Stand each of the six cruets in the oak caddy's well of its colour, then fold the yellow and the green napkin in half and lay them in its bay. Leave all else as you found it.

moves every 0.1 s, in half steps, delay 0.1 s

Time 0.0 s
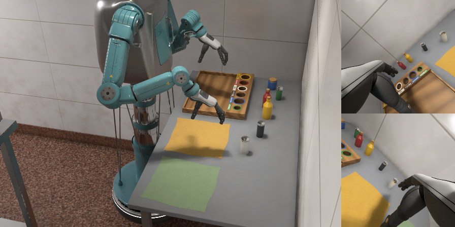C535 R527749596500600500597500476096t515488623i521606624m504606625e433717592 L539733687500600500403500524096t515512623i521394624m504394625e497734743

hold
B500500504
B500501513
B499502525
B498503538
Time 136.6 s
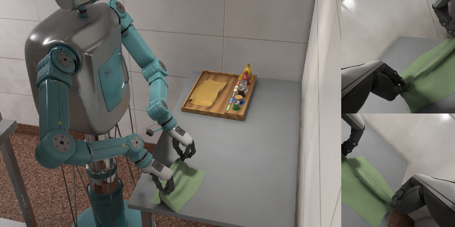C535 R483770519501600500594499467000t516538623i520551626m505551623e407693484 L501771566501600499407501538000t511456621i522452625m504445623e474722650

R500484500 L500480500i496515493
Lt506483493m500506498
Le506496501
L500500500t506482493i496515493
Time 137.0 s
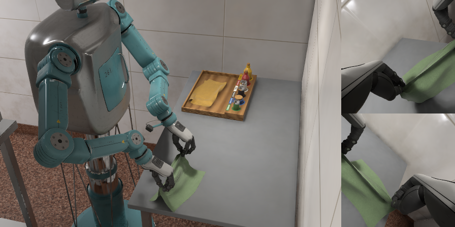C535 R483768519500600500594500467000t516538623i520551626m505551623e406692484 L501769566501600500407501537000t511456621i523452625m504446624e475722650

Li496516492m501506497
Lm501507497
Lt506481492i496517492m501508497
hold
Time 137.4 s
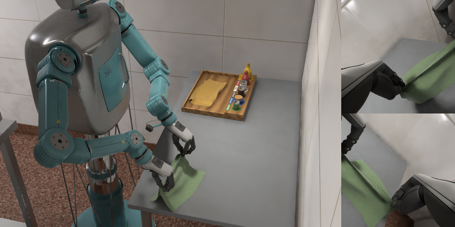C535 R483768519501600500594500467000t516538623i520551626m505552623e406692484 L501769566501600500407501537000t511456622i522452625m504446625e476722650

hold
Lt506480491i497517491
hold
hold
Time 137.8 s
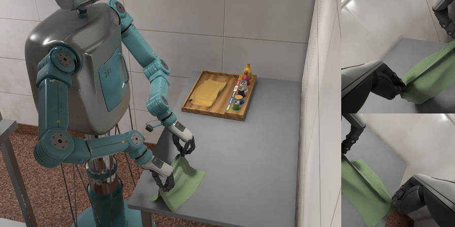C535 R483768519500600500594500467000t516538623i520551626m505552623e406692484 L501769566501600499407501537000t511456622i521452625m504446625e476722650

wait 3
R500498498 L500498500
R500486498 L500486500
R500468500 L500468500
R500448500 L500450502
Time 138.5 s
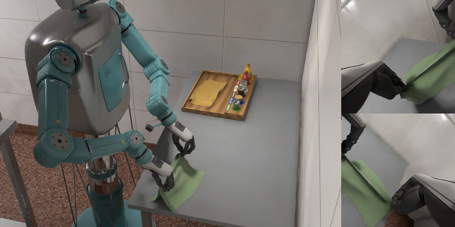C535 R482765519500600500594500467000t516538623i520551626m505552623e406691483 L501766566501600499407501537000t511456622i521452625m504446625e476721649

R501432504 L501434504
R503424522501502504500e513474493 L506422517502502502500
R506426548503506505500e537488502 L512424538503504503500
R512450575504510509500 L522446565504508507500
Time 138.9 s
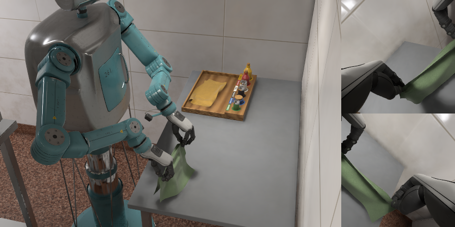C535 R483752522499600501594501466000t516538623i520551626m505551623e408686482 L502753568500600500408500538000t511456622i521452625m504446625e481718652

R514478593504512511500 L526474584506510511500e532488573
R514494603505512513500 L530490594509512512500
R512500604506512511500 L531496596507512513500
R512502602506514511500 L529500596507510513500
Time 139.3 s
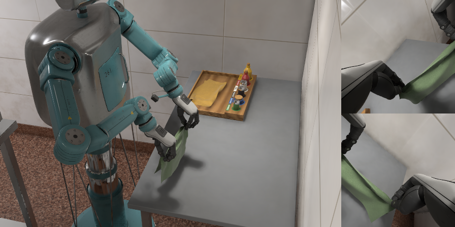C535 R485748544491599505590511457000t516539623i520551626m505551623e426696491 L508748589492600505412490546000t511456622i521452625m504446625e486716669

R512502602506514511500e587538573 L529500596507510513500
R514500603504512511500 L531500596506510511500
R512500602504512511500 L530502594506512511500
R509500592506512511500 L527502586506510511500
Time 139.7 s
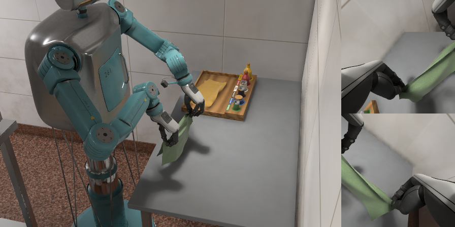C535 R488748566484598510584519449000t516539623i520551626m505552623e443704507 L514748609484598510417481552000t511456622i521452625m504446625e486712687

R509500580506510509500 L523500577506508511500e499470562
R507502562504508507500e540500555 L519500559506506507500
R506502546501506506500e536486535 L515500542505504505500
R503500524e522486516 L507502523
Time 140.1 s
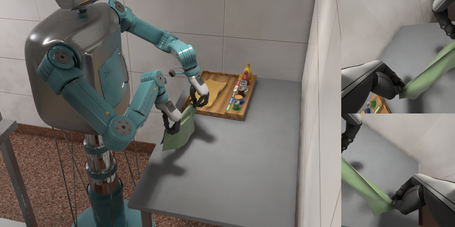C535 R489748580479597514579526445000t516539623i520551626m505552623e452705520 L517748622479597514420475555000t511456622i521452625m504446625e486708697

hold
L500500500500502500500
hold
hold
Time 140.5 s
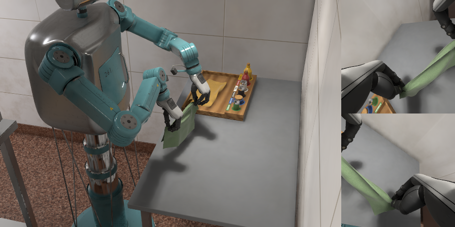C535 R489748581478597514579526445000t516539623i520551626m505552623e453704520 L517748623479597515421474556000t511455622i521452625m504446625e486707698

hold
hold
hold
hold
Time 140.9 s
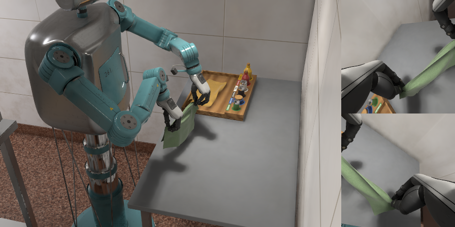C535 R489748581478597514579526445000t516539623i520551626m505552623e453704520 L518748623479597515421474556000t511455622i521452625m504446625e486707698

B500502501
B500510505
B499522512
R501500506500500500500 B498534519
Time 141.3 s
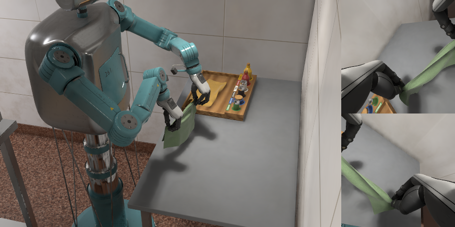C535 R490748584478597515580526446000t516539623i520551626m505552623e456704525 L518747626479597515421474555000t511455622i521452625m504446625e485707703

B497544525
L501500506 B497552529
R500500500 B496559533
B496563535
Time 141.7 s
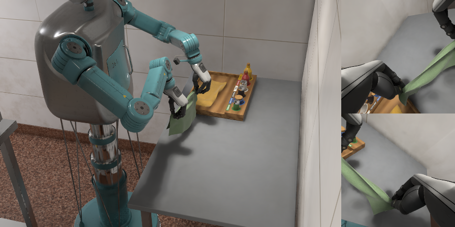C535 R496748611477597513584526452000t516539623i520551626m505552623e467704551 L521748655478597513416474548000t511456622i521452625m504446625e482707731

B495565536
B495564536
B496561535
B497556532
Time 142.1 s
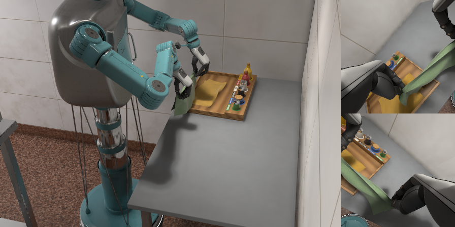C535 R501748653476597510589526463000t516539623i520551626m505552623e479704586 L520748700476597510411474538000t511456622i521452625m504446625e473707766

B497549527
B497540522
B498529517
B499517510
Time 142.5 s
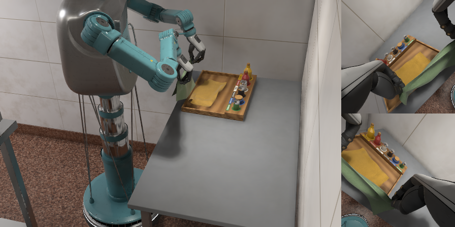C535 R502748676475597508591526468000t516539623i520551626m505552623e484704609 L518748724476597508409474532000t511456622i521452625m504446625e466707788

B500506504
hold
hold
hold
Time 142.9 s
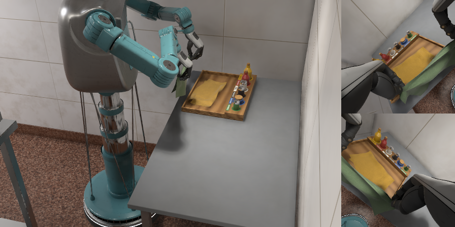C535 R502748679475597508592526470000t516539623i520551626m505552623e485704611 L517748727475597508409474531000t511456622i521452625m504446625e465707790

hold
hold
hold
hold
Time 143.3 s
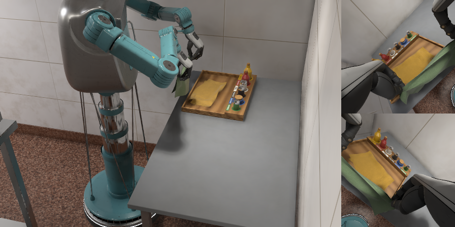C535 R502748679475597508592526470000t516539623i520551626m505552623e485704611 L517748728475597508409474531000t511456622i521452625m504446625e465707790

hold
hold
R500500500 L500500500
hold
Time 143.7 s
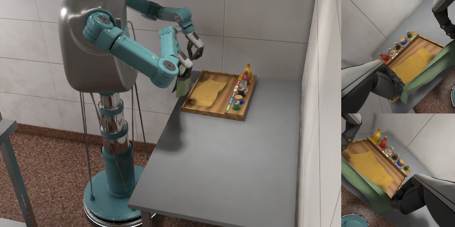C535 R502748679475597508592526470000t516539623i520551626m505552623e485704611 L517748728475597508409474531000t511456622i521452625m504446625e465707790

hold
hold
hold
hold
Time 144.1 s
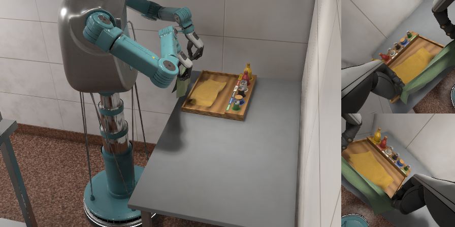C535 R502748679475597508592526470000t516539623i520551626m505552623e485704611 L517748728475597508409474531000t511456622i521452625m504446625e465707790

hold
hold
hold
hold
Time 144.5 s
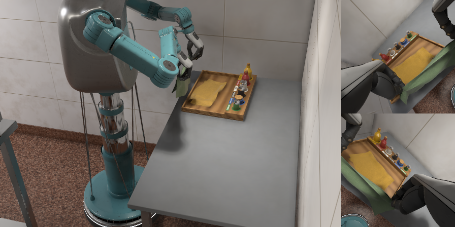C535 R502748679475597508592526470000t516539623i520551626m505552623e485704611 L517748728475597508409474531000t511456622i521452625m504446625e465707790

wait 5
R503500516e511490514 L503500516
R509502533e519480531 L509502535
R516502554e523476548 L516504556
R520506565e525472560 L519506568500498500500
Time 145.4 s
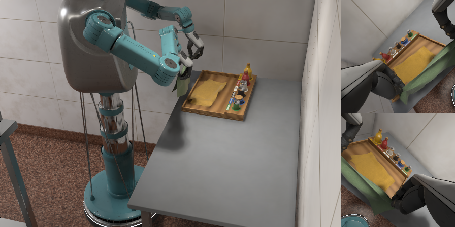C535 R503748684475597508592526470000t516539623i520551626m505552623e488701617 L519748732475597508409474531000t511456622i521452625m504446625e463705794

R520520565e516484564 L519518568
R518534557e504500556 L519532559
R516554537e491514537 L514552538
R516568515 L514568517
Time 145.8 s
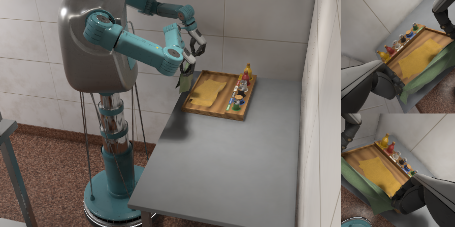C535 R508755697475596508592526470000t516539623i520551626m505552623e489700628 L523755746475597508408474530000t511456622i521452625m504446625e459704799

R526568497 L526568498
R542562487 L543560489
R557548482 L558546484
R567536478 L565534480
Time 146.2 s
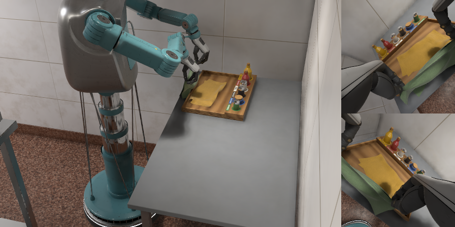C535 R514766697475596508592526470000t516539623i520551626m505552623e487703629 L529766745475596508408473530000t511456622i521452625m504446625e463709791

R571528477 L569526479
R573528476 L571526479
R571528477499500496500e504492511 L570528481499500496500
R569530477499500494500e504492518 L568530481499500494500
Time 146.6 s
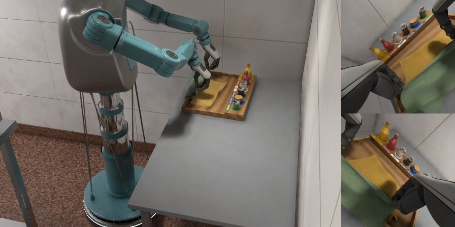C535 R530773692475597508592526470000t516539623i520551626m505552623e488702631 L545773740475597508408474530000t511456622i521452625m504446625e472709778

R569532477499500494500 L568532481499500494500
R567532478499500494500 L566530482499500494500
R555528482499500494500 L556526486501500494500
R542522487499500494500 L541522491501498494500
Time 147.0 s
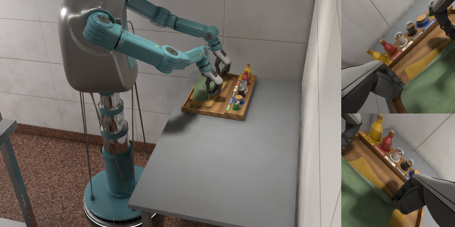C535 R542779688478597507592523469000t516539623i520551626m505552623e487701638 L557778736478597507408477531000t511456622i521452625m504446625e481706763

R523512491 L522514495
R509504494
L502500502
hold
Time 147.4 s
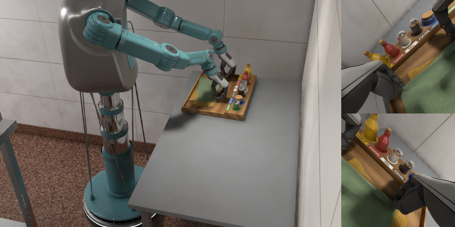C535 R547781687480598507593521469000t516539623i520551626m505552623e487702640 L562781735480598507407479530000t511456622i521452625m504446625e484705758

Rm500495498 L500500502
hold
hold
L489494504
L478490505
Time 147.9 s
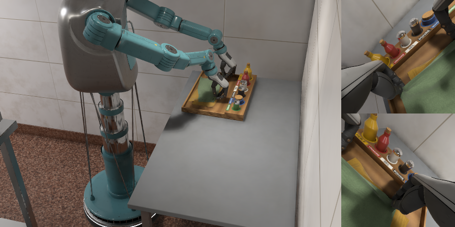C535 R547781687480598507593521469000t516539623i520551626m505551623e487702640 L561780735480598507407479530000t511456622i521452625m504446625e483706760

L469492507
L465494508
L464500506
L470502504
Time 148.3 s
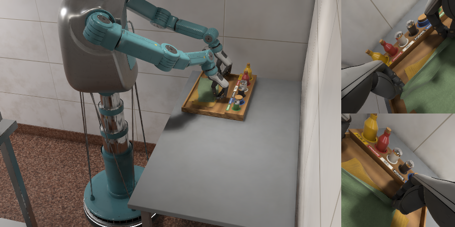C535 R547781687480598507593521469000t516539623i520551626m505551623e487702640 L554779737481598507407480530000t511456622i521452625m504446625e477710769

L482502504
hold
hold
L500502500
hold
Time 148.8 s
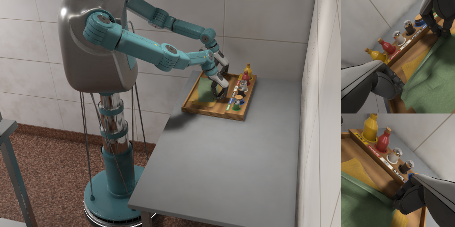C535 R547781687480598507593521469000t516539623i520551626m505551623e487702640 L552779737480598507407479530000t511456622i521452625m504446625e475711771

R500500500t502518493i499486494m500499500 L500500500500502500500t506485494i498513494m500504497
R500500500500502500500t500498500i501507501m499515503 L500500500500504500500t505507501i500491501m500488501
R500500500500504500500t500473502i501527502m499531503 Lt504532503i501469503m500474501
Rt500464501i501538500m500535501 Lt504541503i498456502m500471501
Rt500467501m500524500 L500498500t502537501i499466499
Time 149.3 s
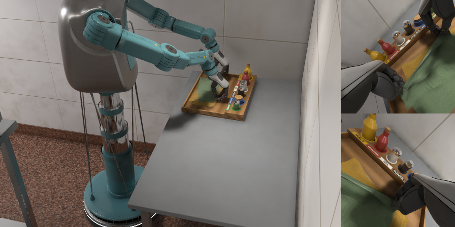C535 R547781686480598507592521467040t515520625i521573628m504578626e487702641 L552779737480598507407479532039t515479625i523427628m504424626e476710771

Rt500483499i500518498m500513499 Lt500519499i498482497m500485499
R504498501500498498500 L500498500
R508498500499494494500 Lt500501500
R512496497498492490500 L500498500
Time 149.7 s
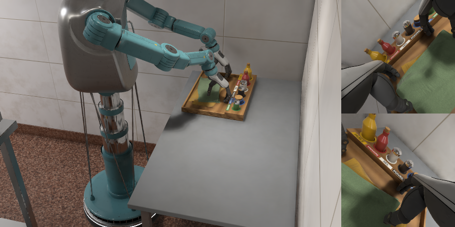C535 R547781687482598506593519469071t515503624i521591626m504589625e487702640 L552779737481598507407479532073t515498624i521409625m504410625e475710771

R513494495496492489500m501502500
R511480496496494489500m501504500 L500492500
R504460499497498488500m501506500 L502482500504496501500
R487440499498500490500m500504500 L502470498507496503500
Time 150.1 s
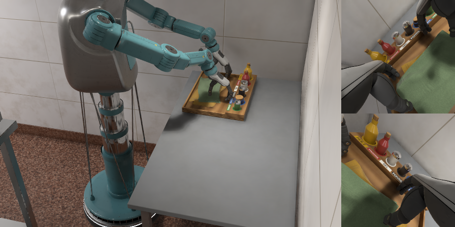C535 R549778686489599503595512472072t515503624i521591626m504590625e488701636 L552778737480598507407479531073t515497625i521409625m504409625e476710771

R465428497496500491500m500501500e518476441 L500462498509496502500
R447428491496500491500m499499500e515476437 L491462506511498502500
R435444485496500491500e508484441 L481470514513498503500
R439460484498500492500 L466482524513498505500e491492533
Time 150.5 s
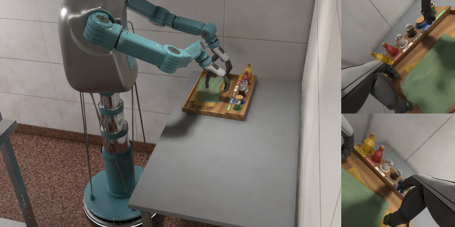C535 R542764685497600501596503472073t515503624i521591626m504592625e491697624 L551771738479597514407476527073t515497625i521409625m504409625e476708774

R452474488499500496500 L451496537515496505500e479498543
R470486494498500498500 L447506540513496503500
R487494499 L456508532511498504500
L474506520
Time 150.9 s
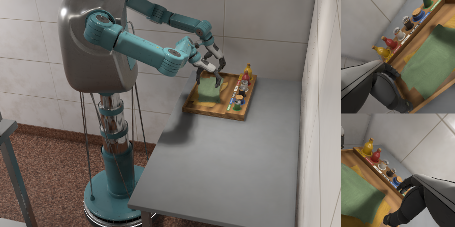C535 R533759683501600500596499472073t515503624i521591626m504591625e491696619 L541770745476594522407471522073t515497625i521409625m504409625e471708782

L490504508
hold
hold
hold
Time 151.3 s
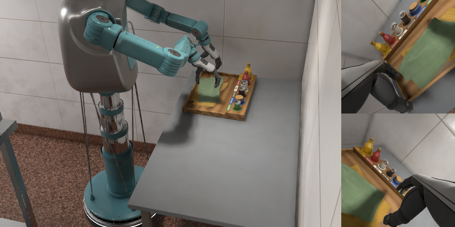C535 R533759683500600500596500472073t515503624i521591626m504591625e491696620 L539770747475594524407469522073t515497625i521409625m504409625e470708783

L494510501
L486524501
L482536502
L484542503
L490536502502500500500
